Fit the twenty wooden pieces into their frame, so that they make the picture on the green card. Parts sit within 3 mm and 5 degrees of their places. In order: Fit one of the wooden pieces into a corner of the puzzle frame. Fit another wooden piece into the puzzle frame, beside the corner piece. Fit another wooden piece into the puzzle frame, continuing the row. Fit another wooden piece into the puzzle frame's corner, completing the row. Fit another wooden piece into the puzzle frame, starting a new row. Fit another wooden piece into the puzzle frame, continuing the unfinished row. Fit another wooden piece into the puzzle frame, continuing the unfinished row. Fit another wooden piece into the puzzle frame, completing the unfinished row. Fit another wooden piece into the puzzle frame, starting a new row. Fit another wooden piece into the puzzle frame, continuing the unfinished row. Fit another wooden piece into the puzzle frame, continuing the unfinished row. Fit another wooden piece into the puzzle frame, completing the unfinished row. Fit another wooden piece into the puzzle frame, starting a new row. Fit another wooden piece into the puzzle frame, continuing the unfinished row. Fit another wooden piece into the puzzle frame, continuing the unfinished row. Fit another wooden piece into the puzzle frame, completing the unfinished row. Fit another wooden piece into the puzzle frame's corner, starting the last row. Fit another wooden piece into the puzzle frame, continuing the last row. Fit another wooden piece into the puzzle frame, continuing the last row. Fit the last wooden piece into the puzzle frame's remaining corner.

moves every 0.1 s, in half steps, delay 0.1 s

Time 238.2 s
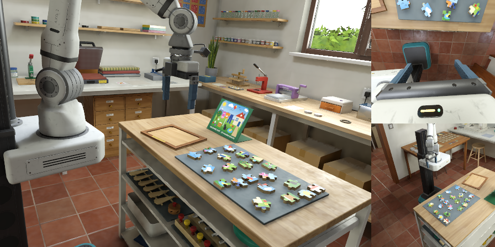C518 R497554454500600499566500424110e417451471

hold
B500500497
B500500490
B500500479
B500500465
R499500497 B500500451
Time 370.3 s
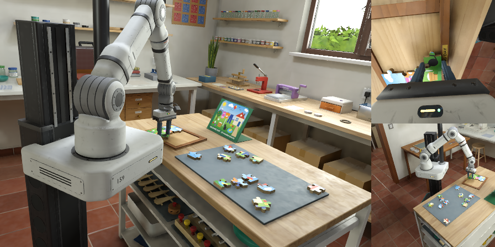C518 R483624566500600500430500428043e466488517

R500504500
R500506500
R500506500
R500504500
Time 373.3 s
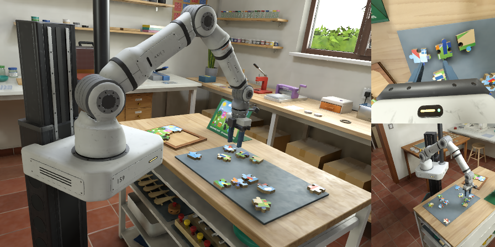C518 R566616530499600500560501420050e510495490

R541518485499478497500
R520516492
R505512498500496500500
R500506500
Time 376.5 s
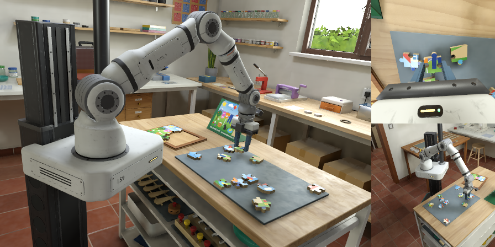C518 R567617531500600500568500427043e509495492

R378490564
R374496568
R372500567
R372500567499498502500
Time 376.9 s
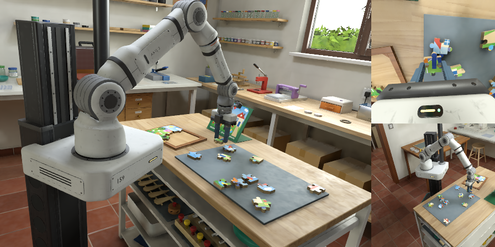C518 R542615545500600500568500427043e495489500

R374498568500496500500
R374500568502496501500
R374500568502496501500
R377500566501496503500
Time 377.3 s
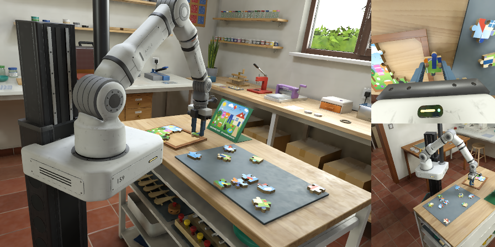C518 R517615559501600500570500428043e481487508

R389504560
R405512551499498502500
R433520535500498500500
R457526523
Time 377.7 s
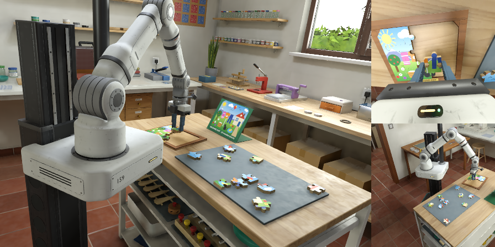C518 R495616572500600499571499430043e471489515

R481522511
R496514504
R500506500
hold
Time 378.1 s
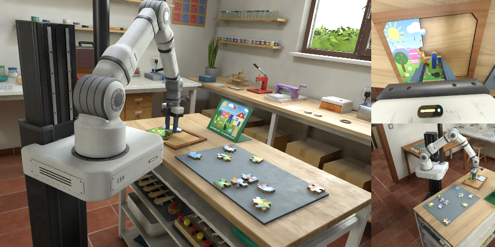C518 R491620574500600500571500430043e470491517

hold
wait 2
R501504498
R501508498
R501508498
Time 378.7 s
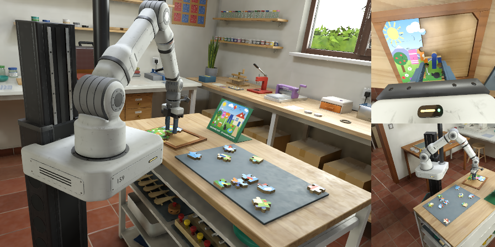C518 R491621574500600500571500430043e470491518

R500506500
hold
R500504500
R500504500
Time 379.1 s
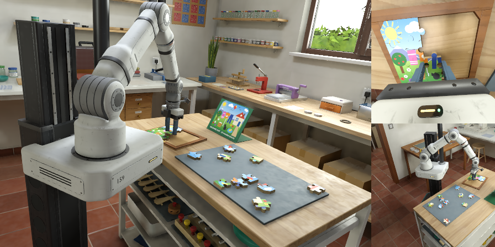C518 R491622574500600500571500430043e470492518

hold
R500504500
hold
hold
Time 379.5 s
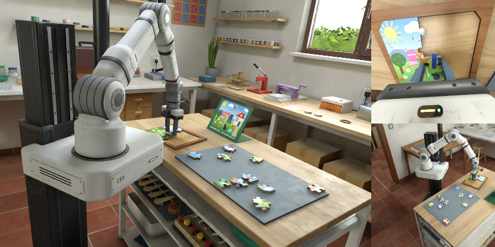C518 R491623574500600500571500430043e470493519

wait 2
R499502497
R499504497
R500506500
R500506500
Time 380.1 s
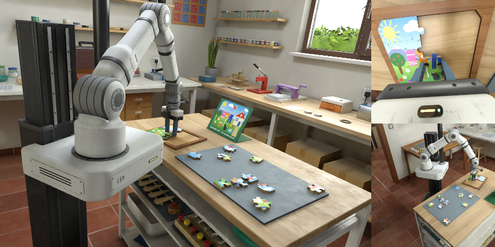C518 R491624573500600500571500430043e470493519

hold
R500500500500500500510
R500500500500500500507
hold
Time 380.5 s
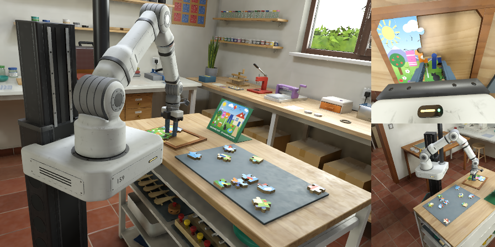C518 R491624573500600500571500430047e470493519

hold
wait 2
R500486500
R502474496500500500513
R512460481
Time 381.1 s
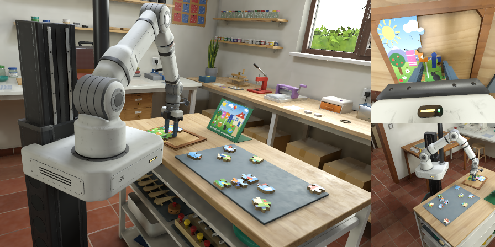C518 R491623573500600500571500430050e470491518

R525458459500502500500
R548464428500504500500
R564478400500506500500
R576490381500508500500
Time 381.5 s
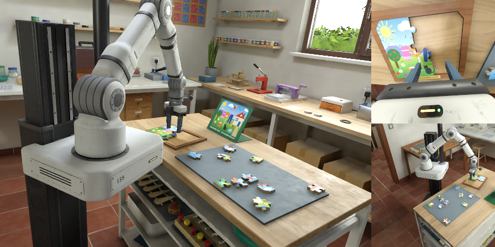C518 R498615563500600500570500429063e474483508

R576498377500508500500
R577500375498510499500
R577500375498512499500
R578500376498514499500
